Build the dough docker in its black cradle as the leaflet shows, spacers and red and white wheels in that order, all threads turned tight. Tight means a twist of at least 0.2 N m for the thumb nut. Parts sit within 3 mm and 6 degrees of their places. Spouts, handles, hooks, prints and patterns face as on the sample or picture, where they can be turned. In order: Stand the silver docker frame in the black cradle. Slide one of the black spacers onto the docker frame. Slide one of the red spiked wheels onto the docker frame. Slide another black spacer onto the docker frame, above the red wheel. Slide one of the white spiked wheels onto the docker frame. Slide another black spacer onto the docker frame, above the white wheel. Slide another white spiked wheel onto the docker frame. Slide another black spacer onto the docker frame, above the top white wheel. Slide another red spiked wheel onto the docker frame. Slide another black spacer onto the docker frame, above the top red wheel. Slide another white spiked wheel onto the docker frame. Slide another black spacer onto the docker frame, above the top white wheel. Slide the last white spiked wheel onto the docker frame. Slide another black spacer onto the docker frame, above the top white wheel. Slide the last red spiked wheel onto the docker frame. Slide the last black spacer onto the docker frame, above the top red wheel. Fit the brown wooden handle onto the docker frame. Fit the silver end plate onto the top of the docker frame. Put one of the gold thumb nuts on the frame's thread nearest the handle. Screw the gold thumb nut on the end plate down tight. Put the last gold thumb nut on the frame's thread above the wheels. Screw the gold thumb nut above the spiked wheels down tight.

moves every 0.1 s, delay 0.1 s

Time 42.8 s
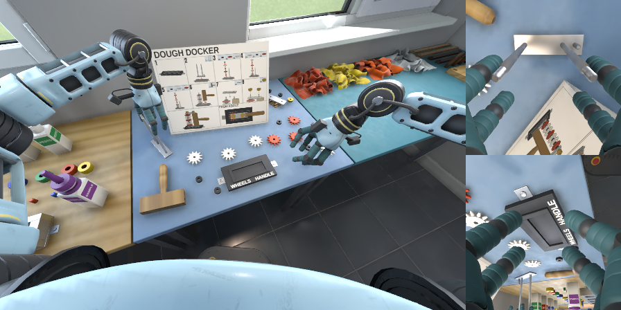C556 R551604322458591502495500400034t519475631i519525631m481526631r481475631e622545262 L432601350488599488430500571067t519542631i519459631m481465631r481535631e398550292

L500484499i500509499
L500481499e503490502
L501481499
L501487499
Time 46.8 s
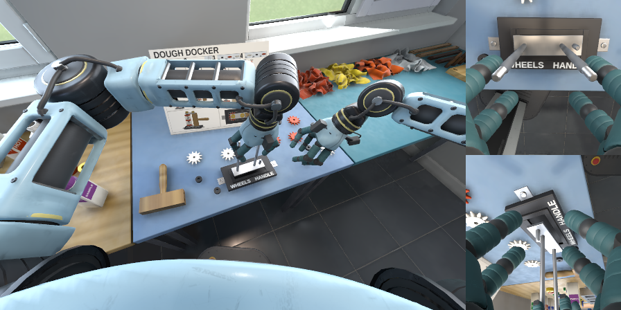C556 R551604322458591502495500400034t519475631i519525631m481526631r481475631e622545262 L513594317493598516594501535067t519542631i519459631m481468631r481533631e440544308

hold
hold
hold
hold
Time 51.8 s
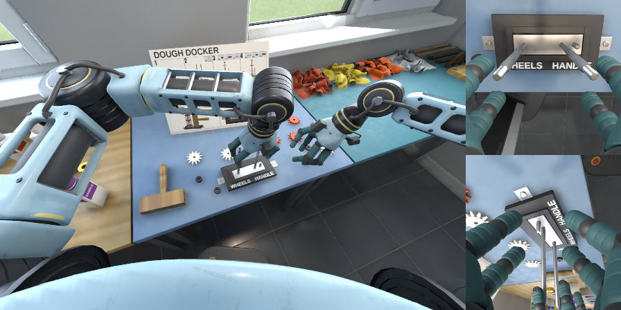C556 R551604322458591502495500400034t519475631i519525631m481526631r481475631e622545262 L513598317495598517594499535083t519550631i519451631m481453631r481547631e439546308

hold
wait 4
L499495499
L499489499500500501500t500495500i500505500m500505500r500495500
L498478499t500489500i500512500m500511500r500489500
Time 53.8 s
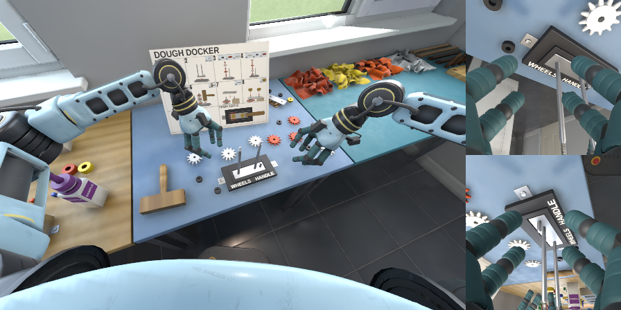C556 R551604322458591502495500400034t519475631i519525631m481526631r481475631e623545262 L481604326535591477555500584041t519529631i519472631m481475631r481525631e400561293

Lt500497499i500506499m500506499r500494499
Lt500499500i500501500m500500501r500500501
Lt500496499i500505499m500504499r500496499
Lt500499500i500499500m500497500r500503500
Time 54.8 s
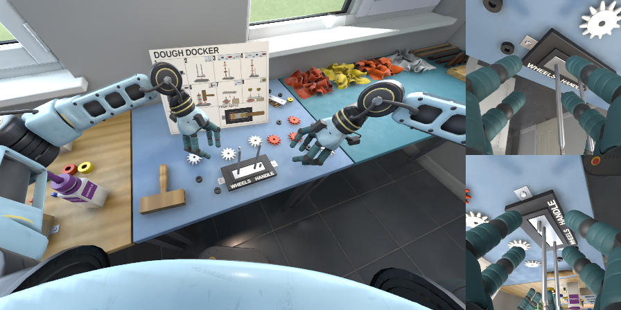C556 R551604322458591502495500400034t519475631i519525631m481526631r481475631e622545262 L481604326536591477554500584035t519526631i519474631m481475631r481525631e400561293

hold
R499498499 L500498499
R499494499e499492501 L500494499e501492501
R500487499e499485501 L500487499e501485501
R500480499e499479501 L499480499e501479501
R500474499e500477501 L499474499e501477501
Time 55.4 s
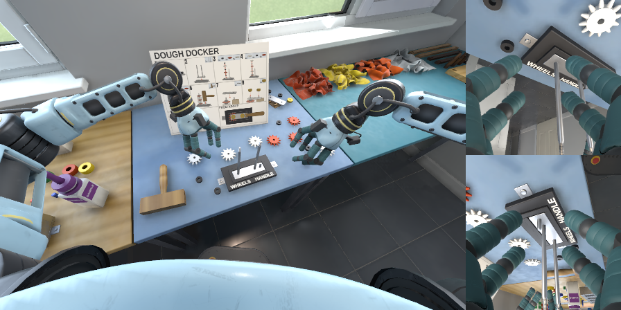C556 R551603322458591502495500400034t519475631i519525631m481526631r481475631e622544262 L481604326536591477554500584035t519526631i519474631m481475631r481525631e400559293

R499470499e500474501 L499470499e501474501
R500469499e500473501 L500469499e501473501
R500472499e499472501 L500472499e501473501
R500477499e499476501 L500477499e502476501
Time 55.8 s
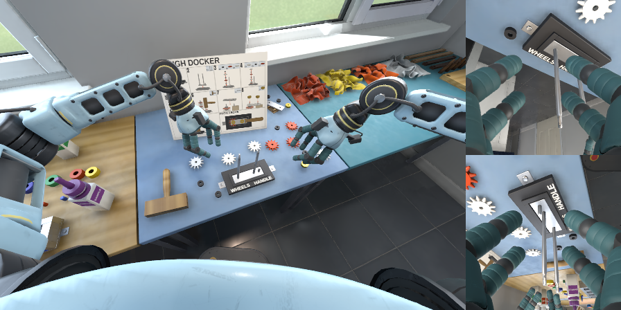C556 R551602322458591502495500400034t519475631i519525631m481526631r481475631e622543262 L481603326536591477554500584035t519526631i519474631m481475631r481525631e400559293

R499477499e499477501 L500477499e501477500
R499475499e500477501 L499475499e501477501
R499475499e500476501 L499475499e501477501
R500477498e500477501 L499477498e501477501
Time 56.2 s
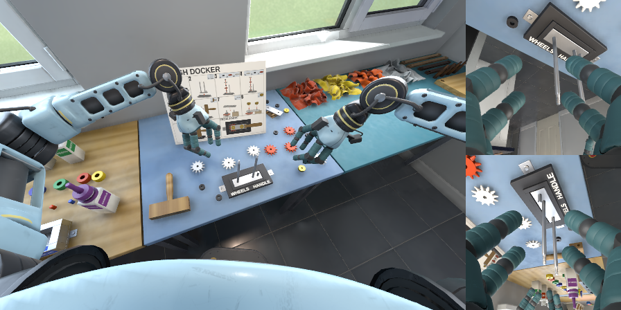C556 R551602322458591502495500400034t519475631i519525631m481526631r481475631e622543262 L481602326536591477554500584035t519526631i519474631m481475631r481525631e400559293

R500476498e500476501 L500477498e501477501
R500476499e500476501 L500476499e501476501
R500476499e499475502 L500475499e501476501
R499477499e499476502 L499476499e501477501
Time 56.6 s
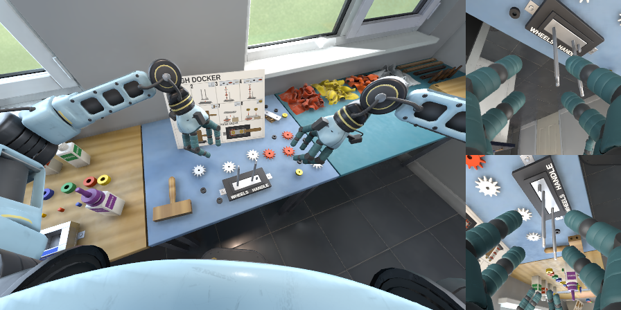C556 R551602322458591502495500400034t519475631i519525631m481526631r481475631e622543262 L481602326536591477554500584035t519526631i519474631m481475631r481525631e400559293

R499478499e499478502 L499478499e501478501
R499478499e499479502 L499479499e501479501
R500478499e500480501 L500479499e502480501
R500479499e500478502 L500480499e501479501
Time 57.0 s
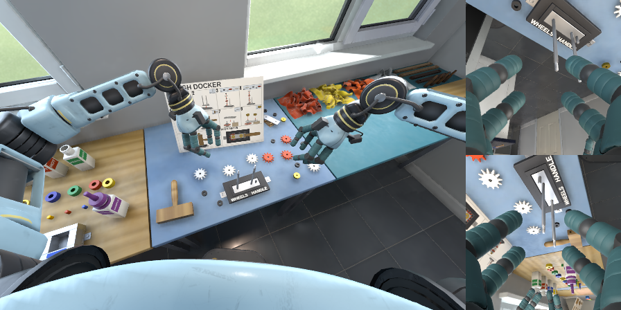C556 R551602322458591502495500400034t519475631i519525631m481526631r481475631e622543262 L481602326536591477554500584035t519526631i519474631m481475631r481525631e400559293

R500483499e499478502 L500483499e501480500
R500490499e499485502 Le501486500
R499495499 L499495499
hold
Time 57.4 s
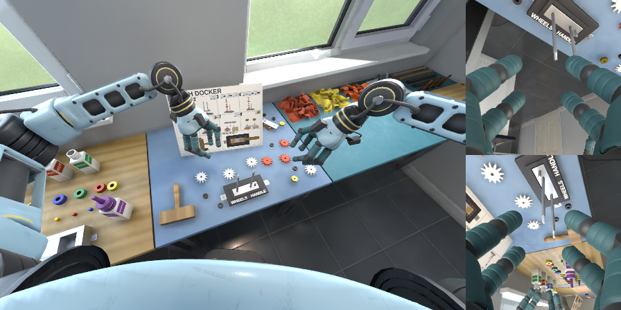C556 R551604322458591502495500400034t519475631i519525631m481526631r481475631e622545262 L481605326536591477554500584035t519526631i519474631m481475631r481525631e400561293

hold
hold
hold
B500498503
B502494510
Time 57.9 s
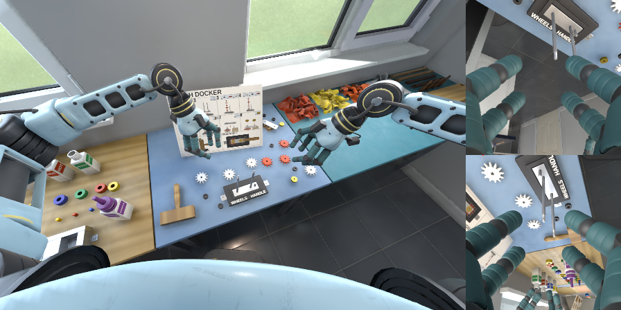C556 R551604322458591502495500400034t519475631i519525631m481526631r481475631e622545262 L481605326536591477554500584035t519526631i519474631m481475631r481525631e400561293

B504488520
B505482530
B507477539
B509472548
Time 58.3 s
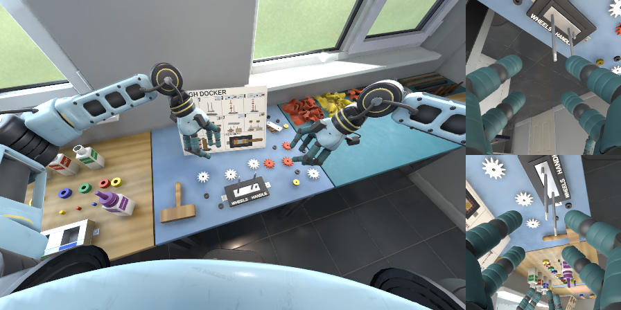C556 R551604322458591502495500400034t519475631i519525631m481526631r481475631e624545265 L481605326536591477554500584035t519526631i519474631m481475631r481525631e401561292

B511467556
B512463563
B514460568
B515458572
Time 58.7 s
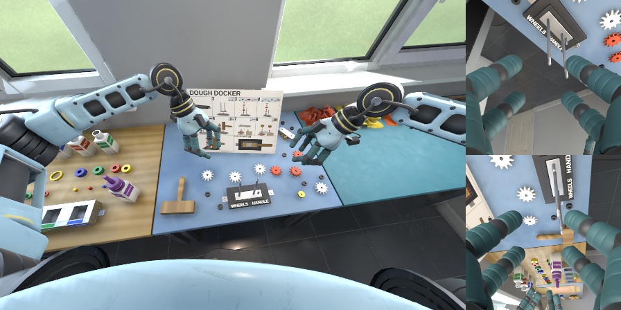C556 R551604322458591502495500400034t519475631i519525631m481526631r481475631e624545267 L481605326536591477554500584035t519526631i519474631m481475631r481525631e401561291

B515456576
B516455578
B516454579
B516454578
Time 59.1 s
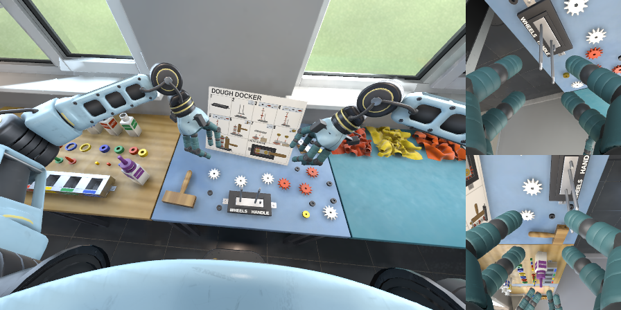C556 R551604322458591502495500400034t519475631i519525631m481526631r481475631e623545267 L481604326536591477554500584035t519526631i519474631m481475631r481525631e400561291

B516455577
B515457574
B514460569
B512464563
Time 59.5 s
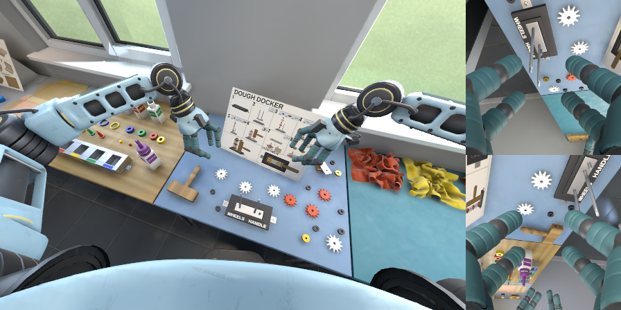C556 R550604322458591502495500400034t519475631i519525631m481526631r481475631e623545266 L481605326536591477554500584035t519526631i519474631m481475631r481525631e400561291

B511467556
B509471549
B508476541
B506482532
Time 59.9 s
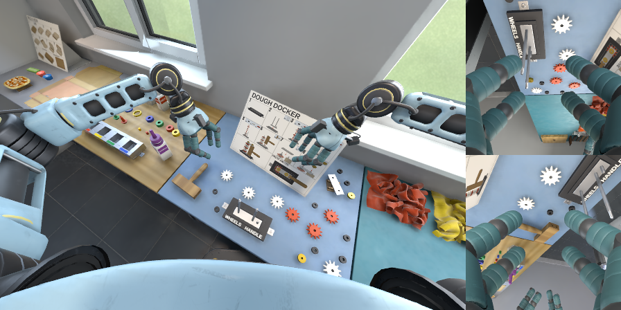C556 R550604322458591502495500400034t519475631i519525631m481526631r481475631e622545264 L481605326536591477554500584035t519526631i519474631m481475631r481525631e399561292

B504487522
B502493512
hold
hold
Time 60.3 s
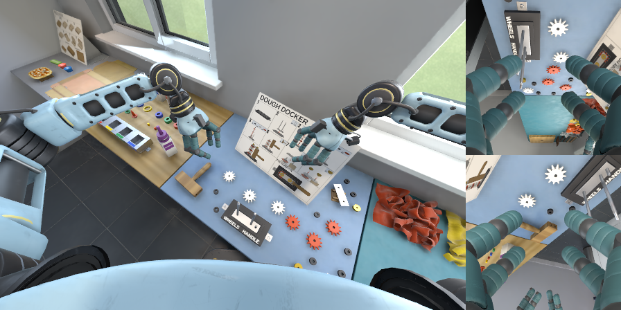C556 R550604322458591502495500400034t519475631i519525631m481526631r481475631e622545262 L480605326536591477554500584035t519526631i519474631m481475631r481525631e399561292

hold
hold
hold
R505509491500500501500t500495500i500504500m500504500r500496500 L500511494499497499500t500499500i500501500
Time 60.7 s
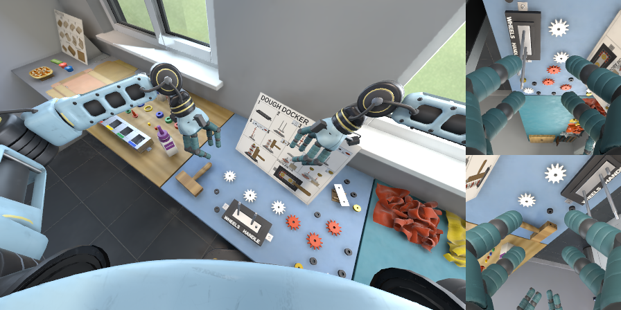C556 R551604322458591502495500400034t519475631i519525631m481526631r481475631e622545262 L481604326536591477554500584035t519526631i519474631m481475631r481525631e400561293

R510521481500499503500t500488500i500511500m500511500r500489500 L499525488498494497500t500496499i500506499m500505499r500495499
R517536467500498505500 L498542479497490495500t500499500i500501500m500500501r500500501
R523547458501497506500i500508500 L498555473497486493500t500496499i500506499m500505499r500495499
R526553452501497506500 L498564469496484492500t500500501i500499500m500499500r500501500
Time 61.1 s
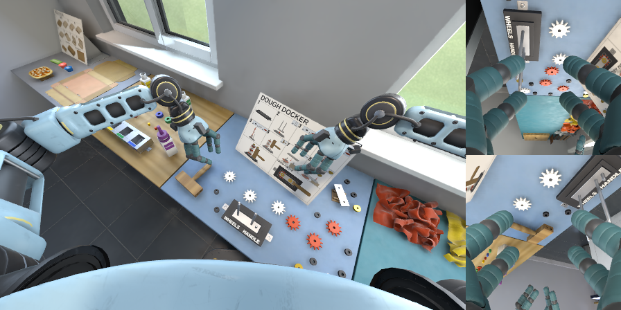C556 R555612315454589501496499400054t519464631i519534631m481534631r481466631e626550252 L481614322541589478547500588030t519524631i519477631m481477631r481523631e395566287

R528555451500497506500r500498500 L497567468496483491500m500499500r500501500
R528556451500497507500m500501500 L497567468497483490500t500502500
R527557451500498507500 L496567468498483490500
R527557451500498506500 L496568468498484490500
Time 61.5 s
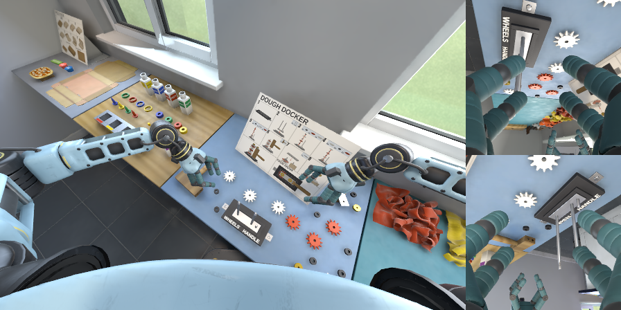C556 R564632299446584500500500400057t519463631i519537631m481536631r481464631e629556236 L481638311554582484528500596031t519524631i519477631m481476631r481524631e389575277

R528556451500497506500 L496566468498484491500
R529556451500497506500 L496556473499486493500
R528555452500497506500 L497544478500489494500e499513487
R524547459500498505500 L498526487500493497500
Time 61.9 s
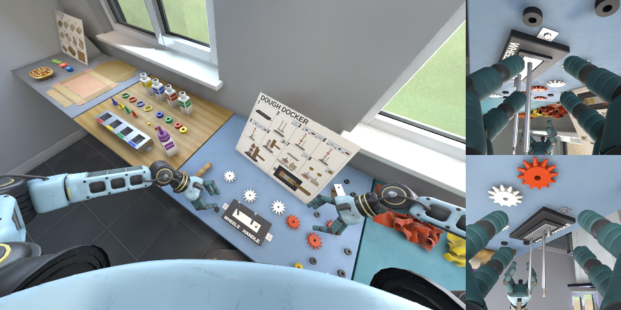C556 R574652282439579498503500400057t519463631i519537631m481536631r481463631e629557231 L480659302565576493511500599032t519525631i519477631m481476631r481524631e388581270

R518536469500498503500 L499512494
R511522481 L499503498500499500500
R505510491500499500500
L499500499
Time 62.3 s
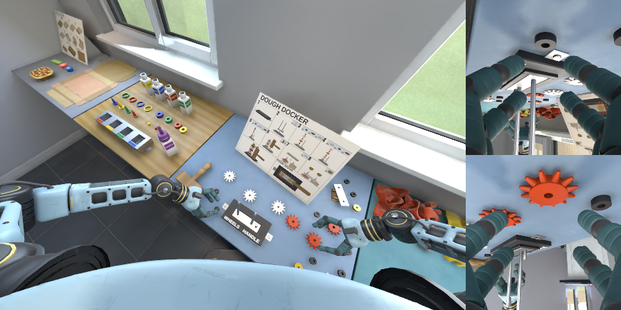C556 R580664272436577497505500400057t519463631i519537631m481536631r481463631e628558233 L480664300567574496506500600032t519525631i519477631m481476631r481524631e388582269

hold
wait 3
R499499499
R498499499
hold
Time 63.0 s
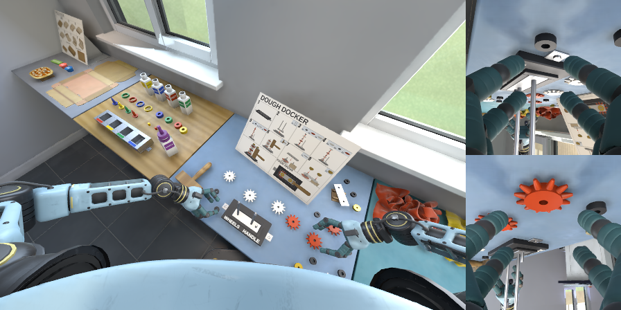C556 R581664272436577497505500400057t519463631i519537631m481536631r481463631e629558233 L480664300567575496506500600032t519525631i519477631m481476631r481524631e388582269

R499499499
hold
hold
L502503499500500494500
L504506499499500488500
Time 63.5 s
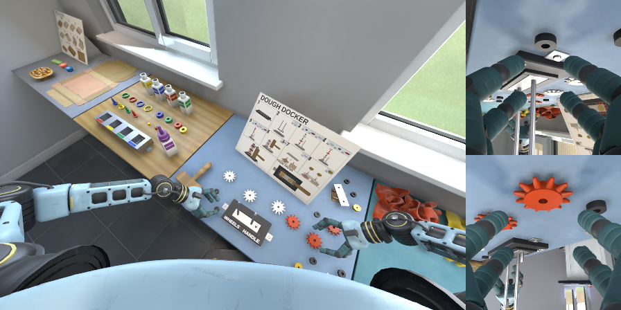C556 R580664272436577497505500400057t519463631i519537631m481536631r481463631e629558233 L480664300567574496506500600032t519525631i519477631m481476631r481524631e388582269

L506511499498500482500
L507514500499500480500
L506515501499500482500
L505513500500499487500
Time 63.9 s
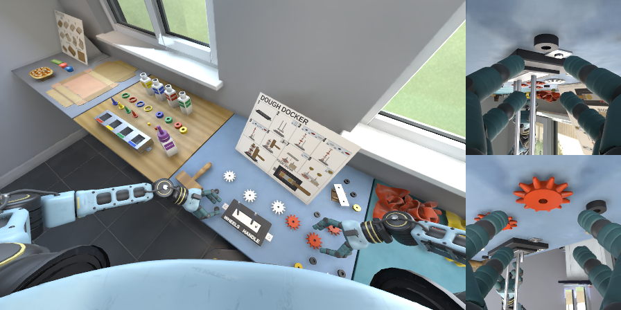C556 R580664272436577497505500400057t519463631i519537631m481536631r481463631e629558233 L483668300580559494507501600032t519525631i519477631m481476631r481524631e391591265

L503510500500499492500
L501507499
L500504499
hold
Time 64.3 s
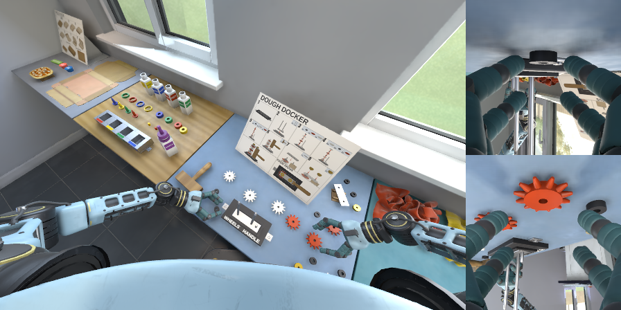C556 R580664272436577497505500400057t519463631i519537631m481536631r481463631e629558233 L484671300586551494507500600032t518525631i519477631m481476631r481524631e393595263

hold
Lt500496500i500504500m500505500r500495500
Lt500493500
Lt500496500
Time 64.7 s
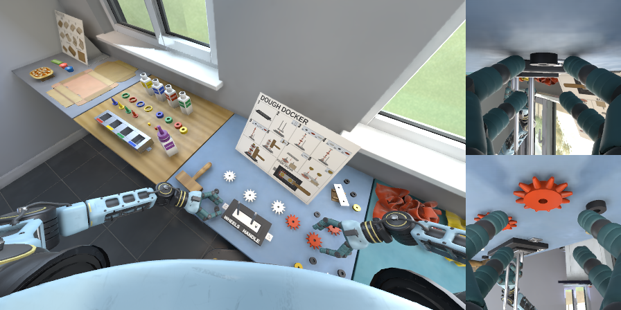C556 R580664272436577497505500400057t519463631i519537631m481536631r481463631e629558234 L484671300586551494506500600028t518522631i519477631m481479631r481521631e393595263

Lt500496500i500504500m500505500r500495500
Lt500496500i500504500
Li500505500
Lt500498499i500504499m500503499r500497499
